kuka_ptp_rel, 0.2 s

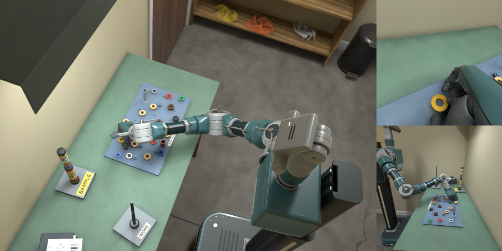R joints 39 29 -39 88 11 -88 93, 645 -201 7, 21 21 -95, 54 -84 -6, 25, tips 16 19 107, 16 75 108, 6 44 74, -10 40 66, -21 39 60. Torso joints 646. Camera 335 460 1332, 3 -52 -85, -97 -22 10

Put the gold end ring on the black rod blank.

PTP_REL {A1 0.13, A2 -0.08, A3 0.04, A4 -0.48, A5 0.29, A6 -0.01, A7 -0.37}
GRIP(24.6)
